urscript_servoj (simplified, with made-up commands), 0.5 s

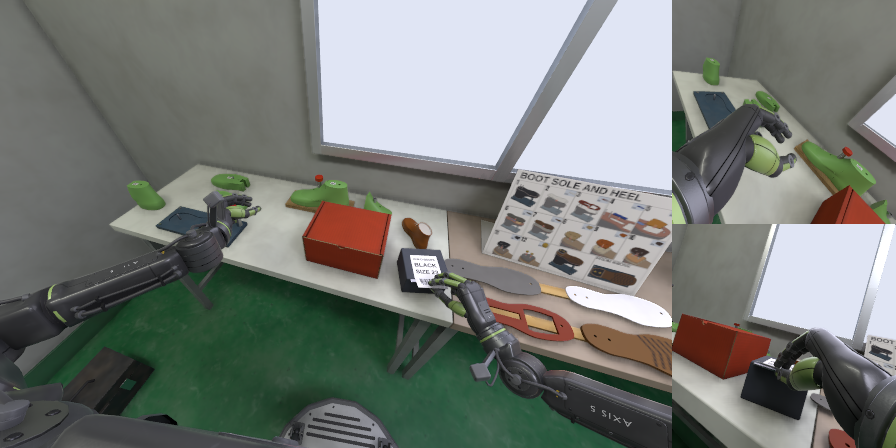R joints 30 69 -83 111 -95 -45 169, 435 -202 84, 63 57 -54, 62 5 78, 0, tips 15 43 124, 23 54 125, 7 58 126, -10 40 63, -21 39 57. L joints 32 68 -49 122 -6 -58 152, 548 312 205, 80 -42 -43, -50 -86 -10, 24, tips 15 -27 124, 24 -66 125, 6 -66 125, -10 -40 66, -21 -40 59. Torso joints 436. Base. Camera 102 11 608, 71 10 -70, 14 -99 0
right: servoj([0.5276, 1.2111, -1.4426, 1.9412, -1.6502, -0.7799, 2.9420])
right: rq_move(255)
right: set_thumb([0.015, 0.043, 0.124])
right: set_index([0.023, 0.054, 0.125])
right: set_middle([0.007, 0.058, 0.126])
right: set_ring([-0.010, 0.040, 0.063])
right: set_little([-0.021, 0.039, 0.057])
left: servoj([0.5521, 1.1896, -0.8540, 2.1226, -0.0997, -1.0141, 2.6513])
left: rq_move(192)
left: set_thumb([0.015, -0.027, 0.124])
left: set_index([0.024, -0.066, 0.125])
left: set_middle([0.006, -0.066, 0.125])
left: set_ring([-0.010, -0.040, 0.066])
left: set_little([-0.021, -0.040, 0.059])
set_torso([0.436])
set_base([0.000, 0.000, 0.0000])

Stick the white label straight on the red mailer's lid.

right: servoj([0.5515, 1.2939, -1.4018, 2.0670, -1.5584, -0.7271, 2.8783])
right: rq_move(253)
right: set_thumb([0.016, 0.047, 0.123])
right: set_index([0.023, 0.050, 0.123])
right: set_middle([0.006, 0.052, 0.124])
right: set_ring([-0.010, 0.040, 0.058])
right: set_little([-0.021, 0.040, 0.053])
left: servoj([0.7484, 1.1555, -0.9237, 2.0618, 0.2321, -0.8886, 2.2487])
left: set_index([0.024, -0.066, 0.126])
left: set_middle([0.006, -0.067, 0.126])
